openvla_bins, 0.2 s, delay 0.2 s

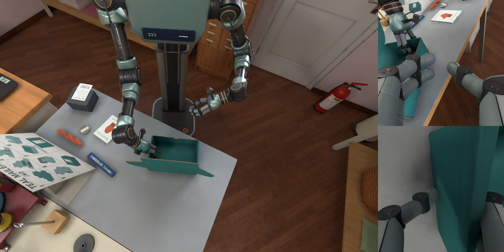R -200 141 907, 30 45 84, 95 -6 -31, 5, tips 0 -11 143, 12 11 146, -12 11 146. L 19 -83 866, -91 32 27, -3 -70 72, 15, tips 0 16 145, 12 -15 146, -12 -16 146. Base. Camera 914, 7 -44 -90

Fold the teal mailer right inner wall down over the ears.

130 134 125 128 129 131 0 128 128 128 128 128 128 128 128 128 128 128 128 128 128 128 30 128 128 128 128 128 128 128 128 128 121 119 131
